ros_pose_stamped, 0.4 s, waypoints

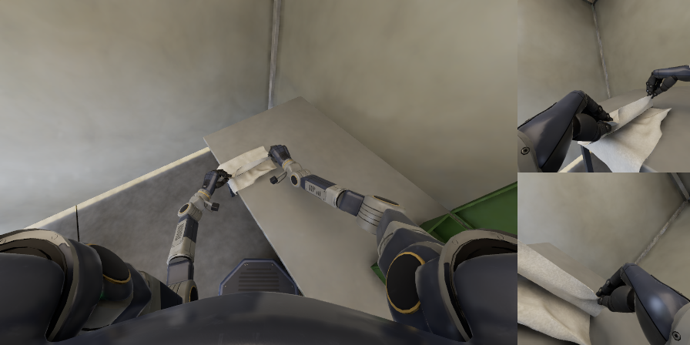R 656 -60 61, 57 29 -77, 69 34 64, 0, tips 12 42 125, 22 48 125, 4 51 127, -12 47 122, -28 48 110. L 528 146 56, 56 -54 -62, -77 -6 -64, 0, tips 16 -42 125, 25 -50 126, 4 -49 126, -12 -47 122, -28 -49 109. Base. Head 0 57. Camera 103 0 751, 54 0 -84, 0 -100 0
right_pose: {position: {x: 0.6556, y: -0.0603, z: 0.0610}, orientation: {x: 0.494, y: 0.800, z: 0.291, w: 0.178}}
right_gripper: {position: 0.0000}
right_thumb: {thumb_x: 0.0122, thumb_y: 0.0424, thumb_z: 0.1251}
right_index: {index_x: 0.0215, index_y: 0.0477, index_z: 0.1248}
right_middle: {middle_x: 0.0038, middle_y: 0.0513, middle_z: 0.1265}
right_ring: {ring_x: -0.0124, ring_y: 0.0468, ring_z: 0.1217}
right_little: {little_x: -0.0279, little_y: 0.0485, little_z: 0.1096}
left_pose: {position: {x: 0.5284, y: 0.1455, z: 0.0559}, orientation: {x: -0.588, y: 0.683, z: -0.432, w: 0.039}}
left_gripper: {position: 0.0000}
left_thumb: {thumb_x: 0.0156, thumb_y: -0.0419, thumb_z: 0.1247}
left_index: {index_x: 0.0250, index_y: -0.0499, index_z: 0.1256}
left_middle: {middle_x: 0.0037, middle_y: -0.0487, middle_z: 0.1264}
left_ring: {ring_x: -0.0124, ring_y: -0.0474, ring_z: 0.1219}
left_little: {little_x: -0.0278, little_y: -0.0492, little_z: 0.1094}
base: {forward: 0.0000, left: 0.0000, turn_left: 0.000}
head: {pan: 0.000, tilt: 0.996}

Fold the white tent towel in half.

right_pose: {position: {x: 0.6446, y: -0.0671, z: 0.0474}, orientation: {x: 0.493, y: 0.799, z: 0.293, w: 0.182}}
right_thumb: {thumb_x: 0.0172, thumb_y: 0.0639, thumb_z: 0.1169}
right_index: {index_x: 0.0198, index_y: 0.0377, index_z: 0.1204}
right_middle: {middle_x: 0.0047, middle_y: 0.0431, middle_z: 0.1231}
right_ring: {ring_x: -0.0124, ring_y: 0.0473, ring_z: 0.1217}
left_pose: {position: {x: 0.5187, y: 0.1400, z: 0.0435}, orientation: {x: -0.586, y: 0.683, z: -0.434, w: 0.042}}
left_thumb: {thumb_x: 0.0172, thumb_y: -0.0641, thumb_z: 0.1156}
left_index: {index_x: 0.0200, index_y: -0.0369, index_z: 0.1201}
left_middle: {middle_x: 0.0041, middle_y: -0.0417, middle_z: 0.1225}
left_ring: {ring_x: -0.0124, ring_y: -0.0473, ring_z: 0.1219}
left_little: {little_x: -0.0276, little_y: -0.0493, little_z: 0.1093}
base: {forward: 0.0000, left: -0.0001, turn_left: 0.000}
head: {pan: 0.003, tilt: 0.994}
